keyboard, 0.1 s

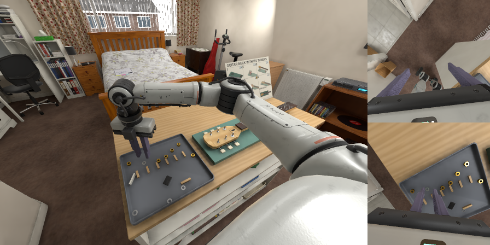R -159 409 318, 1 100 0, 99 -1 -14, 26. L -470 265 51, 0 100 0, 17 0 99, 128. Base. Camera 466, 0 62 78, 100 0 0

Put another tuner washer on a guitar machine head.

R> a1 f3
